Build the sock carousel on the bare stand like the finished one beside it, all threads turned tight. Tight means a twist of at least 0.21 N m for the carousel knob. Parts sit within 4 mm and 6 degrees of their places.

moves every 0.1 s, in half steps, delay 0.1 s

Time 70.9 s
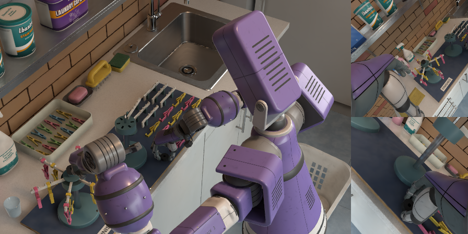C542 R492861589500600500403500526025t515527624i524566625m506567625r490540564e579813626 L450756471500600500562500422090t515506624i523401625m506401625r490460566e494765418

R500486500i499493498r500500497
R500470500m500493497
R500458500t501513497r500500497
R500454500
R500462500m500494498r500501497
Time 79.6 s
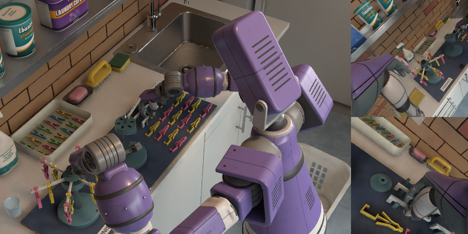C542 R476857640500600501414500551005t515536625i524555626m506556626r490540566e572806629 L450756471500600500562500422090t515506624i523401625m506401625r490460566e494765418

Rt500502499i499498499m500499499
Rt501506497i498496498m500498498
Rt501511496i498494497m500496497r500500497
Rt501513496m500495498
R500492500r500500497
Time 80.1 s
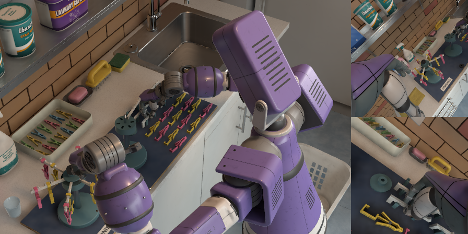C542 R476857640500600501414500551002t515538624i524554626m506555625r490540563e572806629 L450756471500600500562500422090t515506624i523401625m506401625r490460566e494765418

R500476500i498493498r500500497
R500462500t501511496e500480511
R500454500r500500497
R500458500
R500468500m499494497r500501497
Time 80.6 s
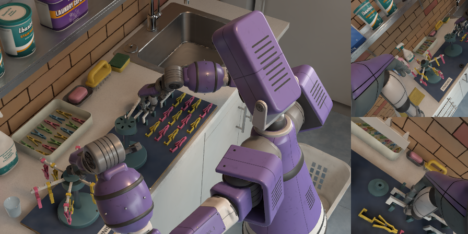C542 R476848640500600501414500551002t514538624i524554626m507555625r490540559e572802632 L450756471500600500562500422090t515506624i523401625m506401625r490460566e494765418

R500480500
hold
R500498500r500501498
hold
hold
R483480499503490497500
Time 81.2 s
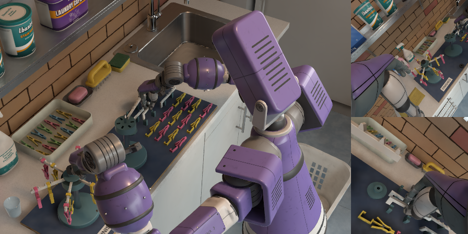C542 R476845640500600501414500551002t514538624i524554626m506555625r490542556e572801632 L450756471500600500562500422090t515506624i523401625m506401625r490460566e494765418

R465460500506478495500
R448442499506470492500
R445438499507468490500
R442432496510464491500
R445434494510464491500
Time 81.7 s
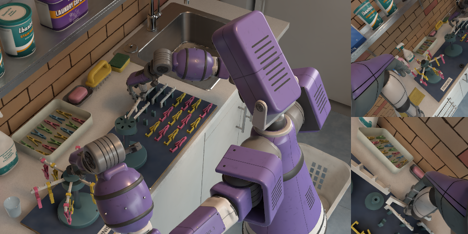C542 R464831640506600508404504527002t514538624i524554626m506555625r490542556e558793630 L450756471500600500562500422090t515506624i523401625m506401625r490460566e494765418

R450438487510464491500
R453442478510464491500
R459448467512464489500
R465454456510464491500
R472460447509466489500
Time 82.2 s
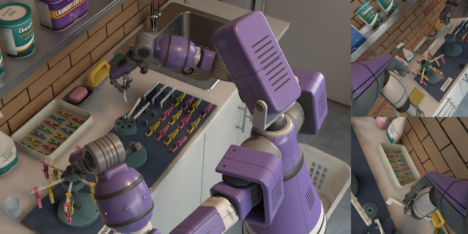C542 R452817634511597519401512496002t514538624i524554626m506555625r490542556e543783623 L450756471500600500562500422090t515506624i523401625m506401625r490460566e494765418

R479464435509466489500
R483468426510466491500
R488470419510464491500
R489472415509464489500e470474473
R491476413509464489500
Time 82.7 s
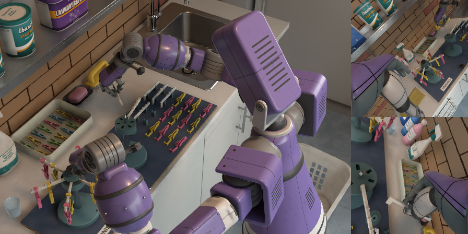C542 R448809617512594531407522469002t514538624i524554626m506555625r490542556e535778618 L450756471500600500562500422090t515506624i523401625m506401625r490460566e494765418

R492484420509466489500
R492494429507470490500
R495512456503482494500
R498526483
R501522499
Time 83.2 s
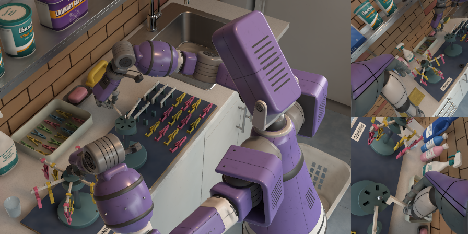C542 R446809601510591539419531450002t514538624i524554626m506555625r490542556e529775610 L450756471500600500562500422090t515506624i523401625m506401625r490460566e494765418

hold
hold
R500500500
hold
R500506503499500499500
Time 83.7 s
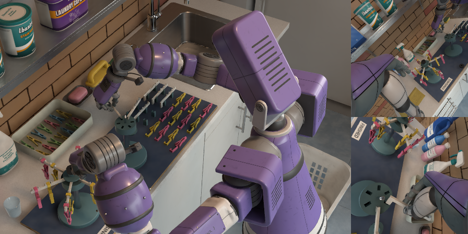C542 R447810601510592539419530450002t514538624i524554626m506555625r490542556e529776611 L450756471500600500562500422090t515506624i523401625m506401625r490460566e494765418

R500510503496500498500
R499512501
R500510500499500499500
R500506497
R500504494
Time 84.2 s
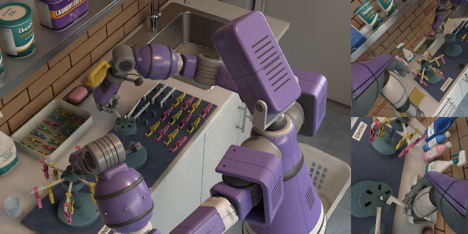C542 R447812601512592537420531449002t514538624i524554626m506555625r490542556e529777610 L450756471500600500562500422090t515506624i523401625m506401625r490460566e494765418

R500502497494498503500
R501502501487498504500t502510497r500501500
R504504507479498506500
R504504510474498507500
R505506512471496510500
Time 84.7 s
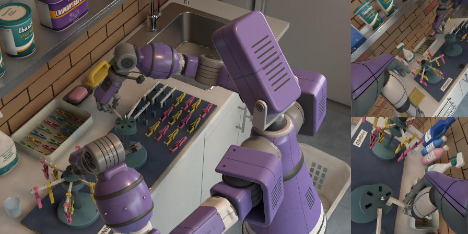C542 R447813601507597525419520444002t514537624i523553626m506555625r490543556e531780613 L450756471500600500562500422090t515506624i523401625m506401625r490460566e494765418

R505506512471496510500
R505506512471496510500
R502506511470498509500
R502506511471498507500
R504506510474496507500
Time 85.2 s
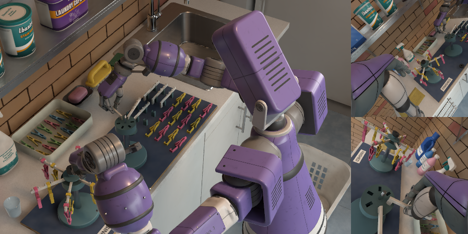C542 R447814603499600499420498440002t514537624i523553626m506555625r490543556e536786616 L450756471500600500562500422090t515506624i523401625m506401625r490460566e494765418

R503510506
R501514504494500503500
R500516500
R500516500
R500510500
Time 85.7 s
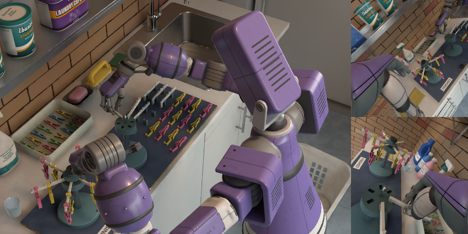C542 R448818604496600491421492439002t514537624i523553626m506555625r490543556e537789617 L450756471500600500562500422090t515506624i523401625m506401625r490460566e494765418

hold
hold
Rt502508497i499496498m500497498
Rt501503499i500499499m500499499
Rt500499500i500501500m500501500
Rt500499500i500501500m500501500
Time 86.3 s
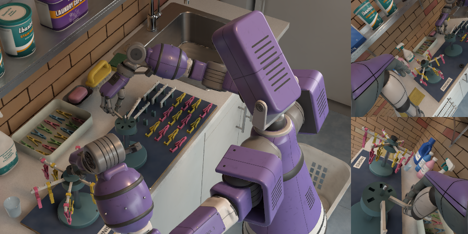C542 R448818604496600492421492439004t514537624i524554626m506556625r490543556e537789617 L450756471500600500562500422090t515506624i523401625m506401625r490460566e494765418

Rt500498500i500502500m500502500
Rt500497500i500502500m500502500
Rt500494500i500507500m500505500r500499502
Rt501494500i500509500m500507500r500499505
Rt501496500r500497506
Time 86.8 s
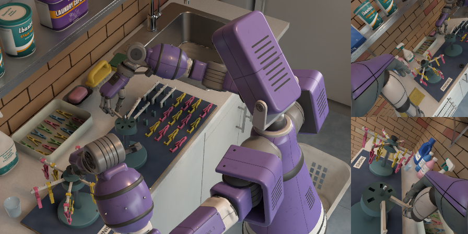C542 R448818604496600492421492439015t514531624i524561626m506561625r490542558e537789617 L450756471500600500562500422090t515506624i523401625m506401625r490460566e494765418

Rr500498506
R500498500i500501500r500499505
R500480503r500500504
R505460506500502500500
R528452512501512499500e528484531
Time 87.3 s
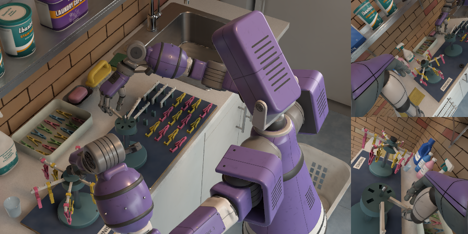C542 R448816604496600492421492439020t515529624i524565626m506564625r490540565e537789617 L450756471500600500562500422090t515506624i523401625m506401625r490460566e494765418

R556454519501524499500
R574460524500532497500
R581468526500536497500
R578480526500538497500
R573494523500538497500
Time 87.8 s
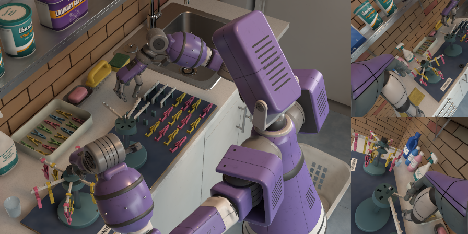C542 R465805610495600494407493464021t515529624i524565626m506564625r490540566e556788630 L450756471500600500562500422090t515506624i523401625m506401625r490460566e494765418

R570512523502538496500
R563526518502536496500
R557546518502538496500
R550560516500538497500
R547574516500538497500
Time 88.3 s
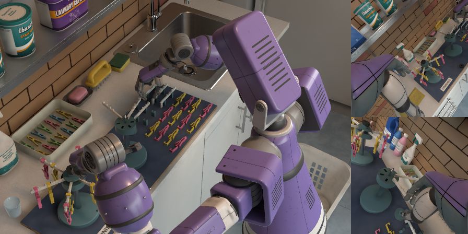C542 R482814616496600497400496498021t515529624i524565626m506564625r490540566e575792636 L450756471500600500562500422090t515506624i523401625m506401625r490460566e494765418

R546576515502538496500
R546580515502538496500
R543578515500536497500
R546582515502538496500
R546580515502538496500
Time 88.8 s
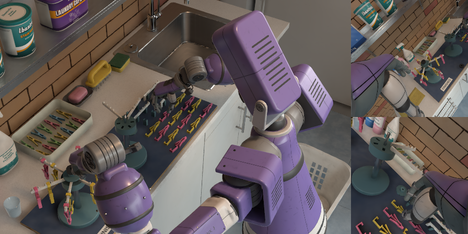C542 R494834620499600499405499531021t515529624i524565626m506564625r490540566e589798635 L450756471500600500562500422090t515506624i523401625m506401625r490460566e494765418

R542580513503536497500
R535574511501530499500e527516491
R522560507501518499500
R508542503
R500524500
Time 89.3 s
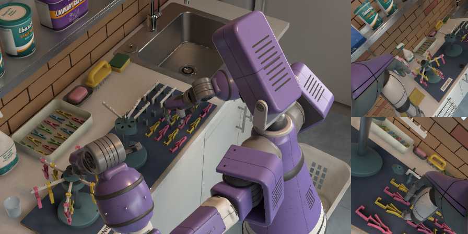C542 R501851622500600500414500551021t515529624i524565626m506564625r490540566e595803633 L450756471500600500562500422090t515506624i523401625m506401625r490460566e494765418

hold
R500500500500500500500
hold
R500504500
R500520500
R500538500
